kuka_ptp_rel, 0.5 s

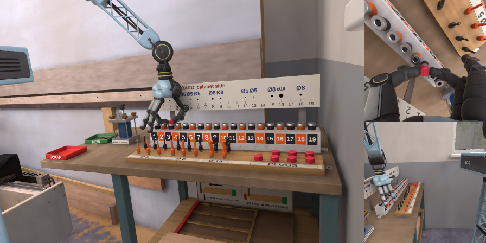R joints 0 62 -42 103 63 42 161, 618 -339 95, 0 0 -100, -51 86 0, 17, tips 0 -22 157, 30 95 176, 0 18 160, -30 108 170. Torso joints 677. Base. Camera -398 -556 311, 97 16 -20, 14 -98 -10

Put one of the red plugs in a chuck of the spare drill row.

PTP_REL {A1 0.04, A2 0.09, A3 0.08, A4 -0.04, A5 0.07, A6 -0.07, A7 -0.03}
GRIP(20.4)
SET_thumb({thumb_x 0.0, thumb_y -13.9, thumb_z 5.5})
SET_middle({middle_x 0.0, middle_y 22.5, middle_z 13.3})
